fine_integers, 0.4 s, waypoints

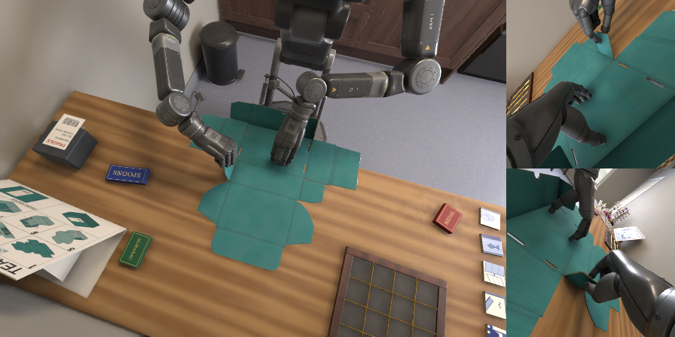R 546 -120 875, 24 20 -95, 0 98 20, 0, tips 16 40 122, 17 51 122, 7 45 63, -10 43 56, -22 42 51. L 427 23 838, -2 0 -100, -98 21 2, 83, tips 15 2 125, 21 -95 126, 4 -95 125, -12 -96 122, -28 -97 106. Base. Camera 852 40 1590, -40 -10 -91, -28 96 1
54557,-12023,87479,362,28841,2984,0,1616,3961,12205,1721,5118,12250,657,4474,6269,-996,4301,5589,-2172,4157,5110,42678,2257,83754,19675,-24362,-214,8285,1497,247,12457,2101,-9545,12580,357,-9529,12454,-1232,-9628,12173,-2762,-9657,10634,0,0,0

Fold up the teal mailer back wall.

52769,-11883,88453,-315,26181,2427,0,1903,6457,11028,2204,2922,11052,655,4481,6266,-1008,4328,5564,-2105,4071,5170,42338,2460,82104,19552,-24191,-554,8503,1477,248,12453,2100,-9670,12489,418,-9895,12635,-1228,-9687,12169,-2753,-9673,10646,-5,0,1
